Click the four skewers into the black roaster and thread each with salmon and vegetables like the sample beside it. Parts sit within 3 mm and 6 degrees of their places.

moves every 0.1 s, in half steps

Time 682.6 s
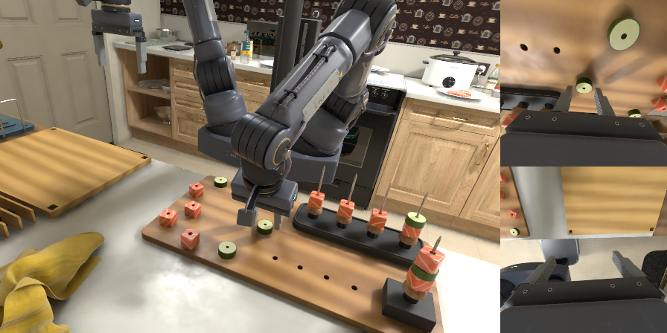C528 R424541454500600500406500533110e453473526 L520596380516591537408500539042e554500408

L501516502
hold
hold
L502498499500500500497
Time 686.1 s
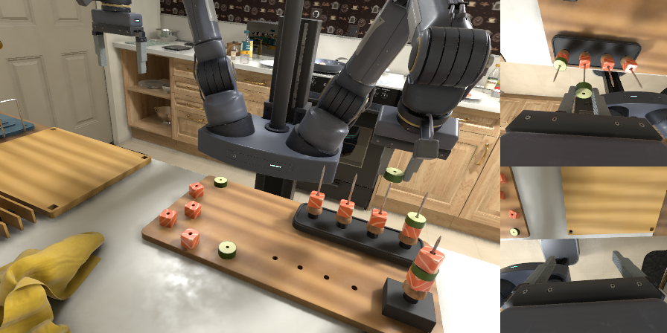C528 R424541454500600500406500533110e453473526 L574561377516591538408500539031e585481426

hold
hold
L501506502
L501514502
L501522502
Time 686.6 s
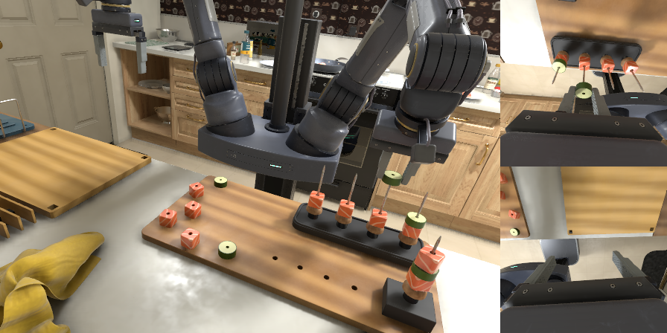C528 R424541454500600500406500533110e453473526 L574563377516591538408500539031e585481426

L501526502
L502540501
L502554501
L501558502
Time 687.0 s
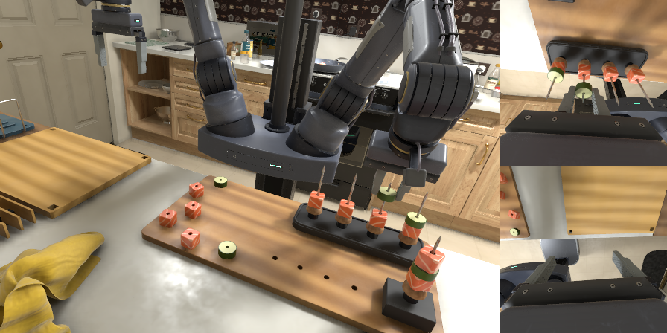C528 R424541454500600500406500533110e453473526 L574573377516591538408500539031e584483423

L501552502
L501536502
L501522502498500501511
L501510502
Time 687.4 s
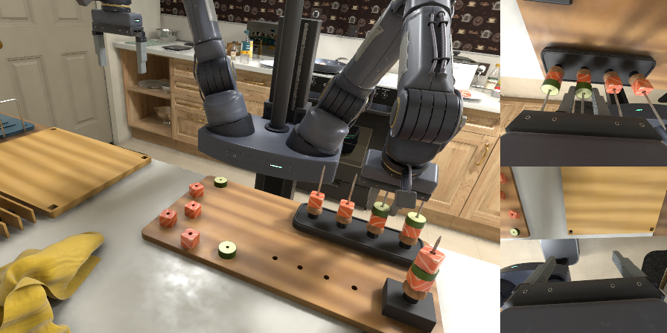C528 R424541454500600500406500533110e453473526 L574580377516591537408500539031e583485420

hold
hold
hold
hold
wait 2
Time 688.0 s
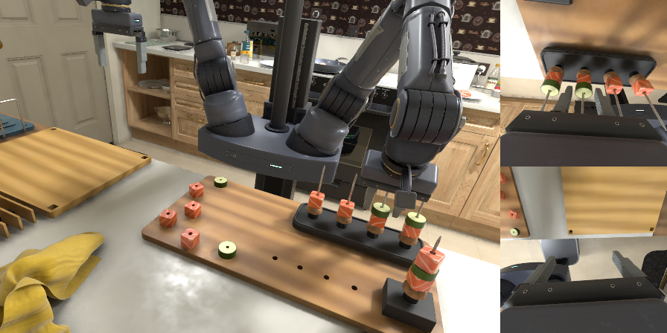C528 R424541454500600500406500533110e452473526 L574580377516592537408500539042e584485420

L494494487
L487488472
L480484462
L473484458500498500500
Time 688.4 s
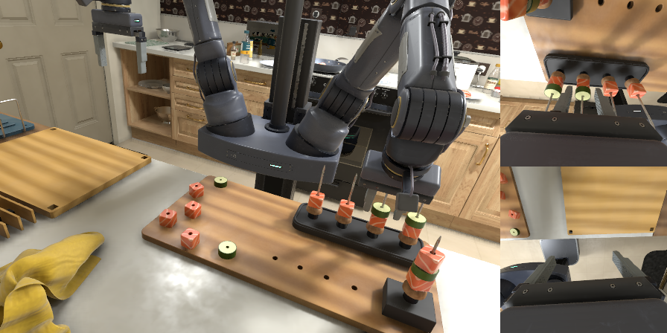C528 R424541454500600500406500533110e453473526 L572578372516592537408500539042e581488417

L449490463500490500500
L422500471500482500500
L404508481500478500500
L394514488500474500500
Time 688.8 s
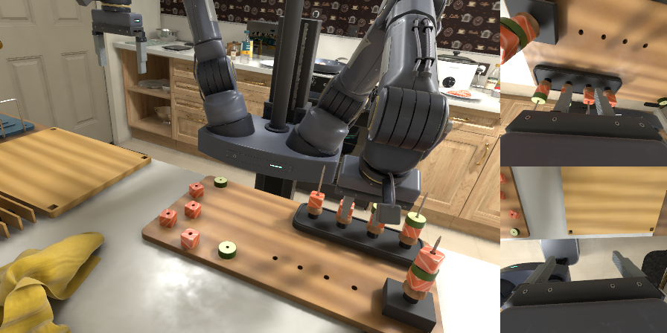C528 R424541454500600500406500533110e453473526 L556578365511591539404500528042e573494410

L393518493500472500500
L394518497500472500500
L395518499498470501500
L395520499498470501500
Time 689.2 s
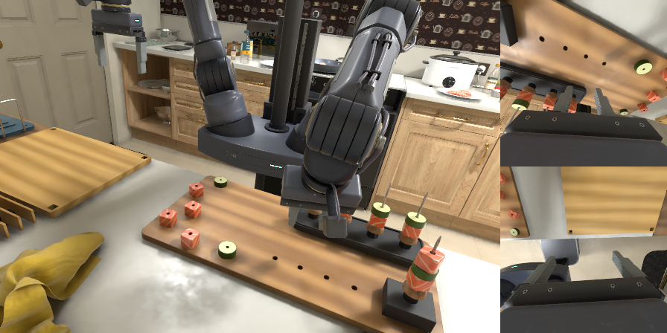C528 R424541454500600500406500533110e453473527 L533582363503591541400501507042e562500406

L393522497500472500500
L394524497501472502500
L403524496499474502500
L418522498498478501500
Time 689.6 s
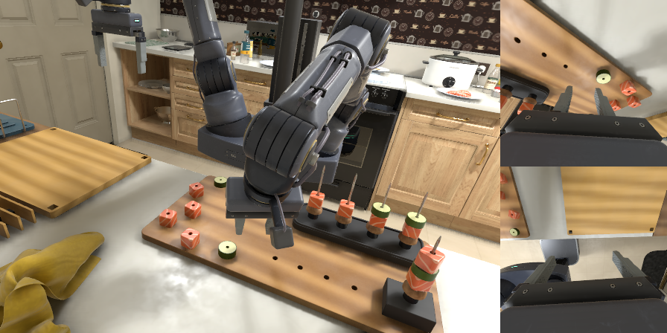C528 R424541454500600500406500533110e453473527 L510587362495591541401500486042e551509403

L441520499500484500500
L468516499501490502500
L489510499
hold
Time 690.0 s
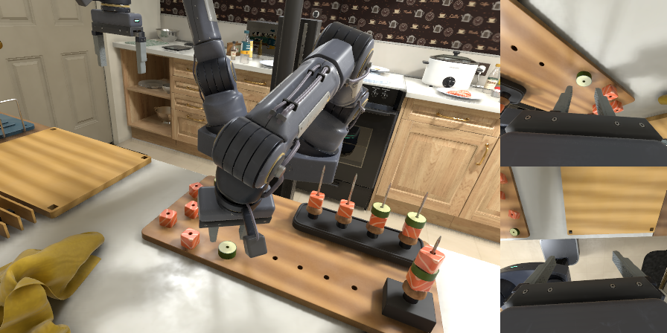C528 R424541454500600500406500533110e453473527 L501591362491591540403500478042e546514402

L502498501498500501500
hold
hold
hold
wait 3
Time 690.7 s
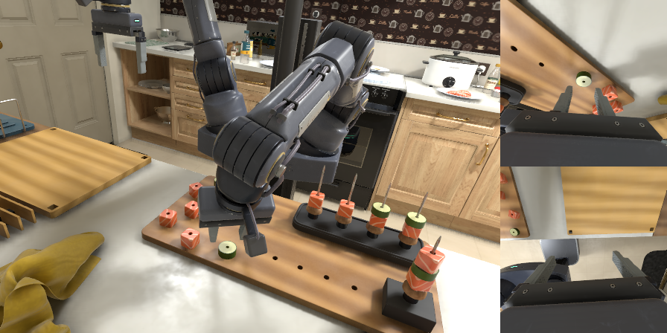C528 R424541454500600500406500533110e453473527 L501591362491591540403500478042e546513402

L504498501
hold
hold
hold
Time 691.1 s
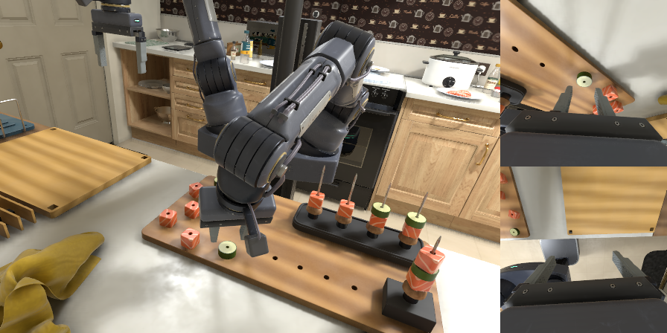C528 R424541454500600500406500533110e453473527 L501591361491591540403500478042e546513402

L501508504
L501518504
L502528501
L502532499500500500497
